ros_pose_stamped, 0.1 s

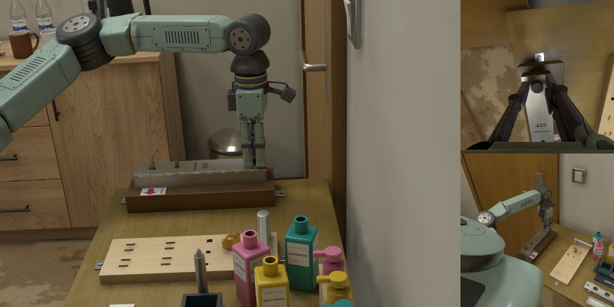R 787 36 90, 0 0 -100, -33 -94 0, 30. Base. Camera 550 -1076 610, 15 90 -41, 98 -20 -8
pose: {position: {x: 0.7866, y: 0.0355, z: 0.0905}, orientation: {x: 0.986, y: -0.168, z: -0.001, w: 0.001}}
gripper: {position: 0.0297}
base: {forward: 0.0000, left: 0.0000, turn_left: 0.000}

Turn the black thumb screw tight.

pose: {position: {x: 0.7864, y: 0.0354, z: 0.0906}, orientation: {x: 0.998, y: 0.063, z: 0.000, w: 0.001}}
base: {forward: 0.0001, left: 0.0000, turn_left: 0.000}
